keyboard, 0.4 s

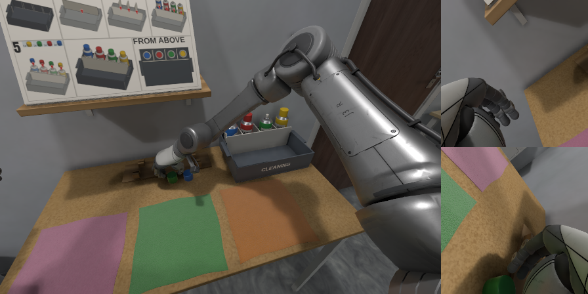R -188 503 477, -3 94 34, -100 0 -9, 45, tips 14 20 134, 25 81 135, 7 81 135, -11 82 132. L -494 298 230, -12 99 -6, 40 -1 -92, 69, tips 12 -8 134, 25 -93 135, 6 -93 135, -11 -94 131. Base. Head -15 38. Camera 547, 0 62 79, 100 0 0

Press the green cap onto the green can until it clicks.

R> a1 f14
